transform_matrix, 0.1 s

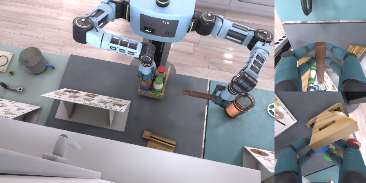R 347 -3 202, 2 6 -100, -86 50 1, 19, tips 19 -18 130, 19 17 130, -19 17 130, -19 -18 130. L 409 371 234, 0 -19 -98, 100 -1 0, 18, tips 18 17 130, 19 -17 129, -19 -16 130, -19 17 130. Base. Camera 881 44 1286, -37 -7 -93, -21 98 1
right matrix: -0.504 -0.863 0.023 0.347 -0.861 0.504 0.062 -0.003 -0.065 0.012 -0.998 0.202; gripper: 0.019; thumb: 0.019 -0.018 0.130; index: 0.019 0.017 0.130; middle: -0.019 0.017 0.130; ring: -0.019 -0.018 0.130
left matrix: 0.010 1.000 0.001 0.409 0.981 -0.009 -0.193 0.371 -0.193 0.003 -0.981 0.234; gripper: 0.018; thumb: 0.018 0.017 0.130; index: 0.019 -0.017 0.129; middle: -0.019 -0.016 0.130; ring: -0.019 0.017 0.130
base: 0.000 0.000 0.000

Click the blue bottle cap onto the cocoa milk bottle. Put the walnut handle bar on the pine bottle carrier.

right matrix: -0.504 -0.864 0.024 0.347 -0.862 0.504 0.053 -0.002 -0.058 0.006 -0.998 0.195; gripper: 0.004; thumb: 0.016 0.002 0.121; index: 0.023 -0.021 0.105; middle: -0.015 -0.019 0.108; ring: -0.015 0.021 0.102
left matrix: 0.010 1.000 0.002 0.409 0.981 -0.009 -0.193 0.370 -0.193 0.004 -0.981 0.234; gripper: 0.002; thumb: 0.018 0.003 0.126; index: 0.019 0.011 0.115; middle: -0.019 0.011 0.116; ring: -0.019 -0.012 0.115
